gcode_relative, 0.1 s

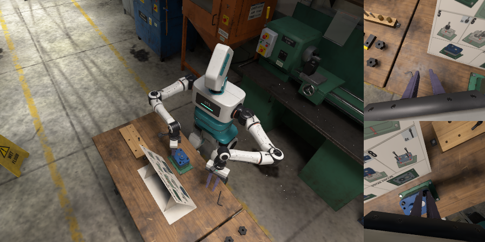R 461 3 977, 1 1 -100, -73 -69 -1, 12. L 488 341 999, 33 8 -94, 22 -98 0, 32. Base. Camera 1111 630 2310, -50 -44 -75, -69 72 4

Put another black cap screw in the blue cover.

T1 G91 G1 X0.0 Y0.0 Z0.0 A0.1 B0.0 C-8.4 S27.1
